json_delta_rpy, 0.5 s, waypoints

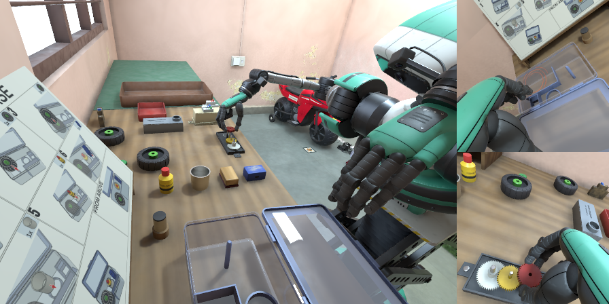R 384 -458 64, 8 30 -95, 98 -22 1, 29, tips 14 24 125, 23 68 125, 6 69 125, -10 42 57, -22 41 53. L 422 115 237, -1 0 -100, -100 0 1, 96, tips 15 12 123, 21 -106 124, 4 -106 125, -13 -107 122, -28 -104 102. Base. Camera 737 279 452, -37 -77 -52, -92 39 8

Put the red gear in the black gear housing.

{"right": {"position": {"x": 0.7, "y": -0.6, "z": -6.2}, "grip": 0.15, "thumb": {"thumb_x": 0.9, "thumb_y": 8.0, "thumb_z": -1.3}, "index": {"index_x": -0.5, "index_y": -5.5, "index_z": -1.4}, "middle": {"middle_x": -0.3, "middle_y": -2.7, "middle_z": -0.6}, "ring": {"ring_x": -0.1, "ring_y": -0.7, "ring_z": 0.6}, "little": {"little_x": 0.3, "little_y": 0.0, "little_z": 0.0}}, "left": {"position": {"x": 0.3, "y": -0.1, "z": -0.1}}}
